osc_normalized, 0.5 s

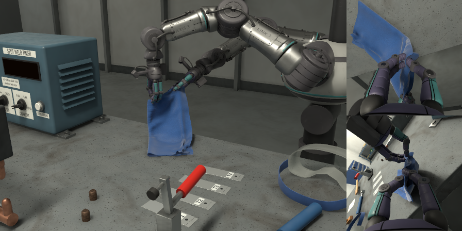R 366 257 993, 26 89 -38, 70 -45 -56, 0, tips 0 1 95, 8 3 98, -8 10 95. L 394 325 974, 0 0 -100, 91 -42 0, 0, tips 0 8 96, 8 -2 97, -8 -2 96. Camera -191 1132 1272, 51 -79 -33, -84 -54 -2

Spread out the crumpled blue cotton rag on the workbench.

[-0.027, 0.049, 0.348, -0.216, -0.427, 0.207, 1.00, 0.000, 0.000, 0.000, 0.000, 0.000, 0.000, 0.000, 0.000, 0.000, -0.071, 0.051, 0.328, 0.000, -0.001, 0.320, 1.00, 0.000, 0.000, 0.000, 0.000, 0.000, 0.000, 0.000, 0.000, 0.000]
